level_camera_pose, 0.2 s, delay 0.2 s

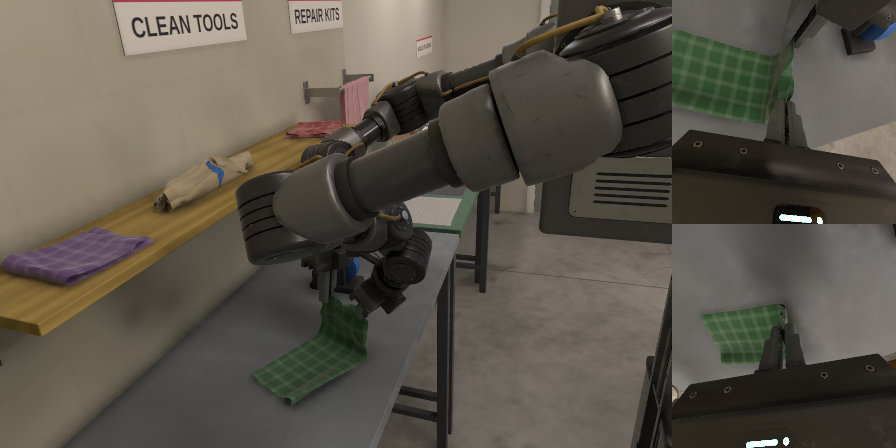R -61 540 915, -13 99 -8, 69 15 71, 6. L 13 538 843, -38 79 48, 73 -6 68, 2. Base. Camera 637, -3 38 92, 100 8 0
R485635479487599492569515571006 L503634461462579548573494568002 B500500500

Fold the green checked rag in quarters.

R479632473482598492568519571007 L498631455466577554576489564000
